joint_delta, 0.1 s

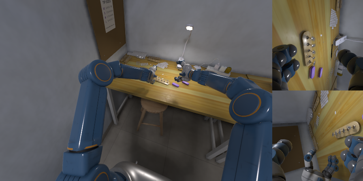R joints -6 53 -3 69 78 24 71, 747 -16 183, 70 60 -39, -30 -25 -92, 85, tips 0 -54 116, 15 53 118, -15 53 118. L joints 12 51 20 82 59 -17 89, 740 151 109, 82 -11 -56, 55 -8 83, 65, tips 0 44 116, 15 -43 118, -15 -44 118. Torso joints 31. Camera 57 30 618, 66 25 -71, 36 -93 0

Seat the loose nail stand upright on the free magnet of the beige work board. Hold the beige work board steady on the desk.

R499501499498498501503501t500500500i500500500m500501500 L511433511576505491512505t500502500i500497500m500498500
